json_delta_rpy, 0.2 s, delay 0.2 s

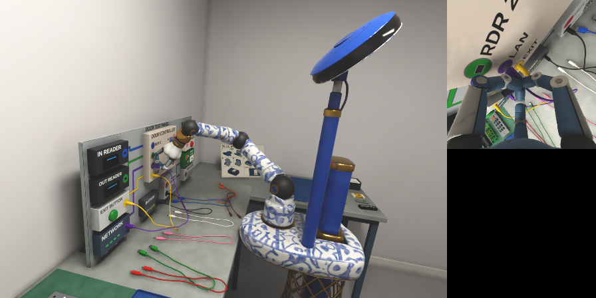R 639 62 283, 56 -2 -83, -83 -8 -56, 0, tips 0 -7 129, 7 3 133, -9 2 133. Base. Camera 137 1055 663, 19 -95 -24, -97 -22 8

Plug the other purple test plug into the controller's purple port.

{"arm": {"position": {"x": 6.6, "y": -0.1, "z": 0.8}, "grip": 0.06, "middle": {"middle_x": 1.0, "middle_y": -1.2, "middle_z": -0.3}}, "base": {"forward": -0.3, "left": 0.0, "turn_left": 0.0}}
